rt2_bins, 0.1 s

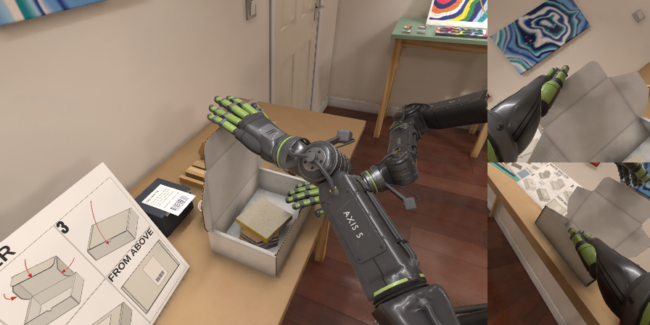R 473 -12 19, 44 19 -88, 80 35 48, 30, tips 56 104 74, 27 144 97, 4 154 102, -18 145 97, -40 123 85. L 650 39 249, 59 -38 -71, -61 38 -70, 30, tips 55 -104 74, 26 -143 96, 5 -154 102, -17 -142 102, -40 -123 85. Base. Camera 473 565 614, 26 -76 -60, -96 -29 -5

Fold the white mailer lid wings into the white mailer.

0 128 128 123 128 128 128 175 128 128 128 128 128 128 128 128 128 128 128 128 128 128 128 126 128 123 127 126 129 176 128 128 128 128 128 128 128 128 128 128 128 128 128 128 128 128 128 128
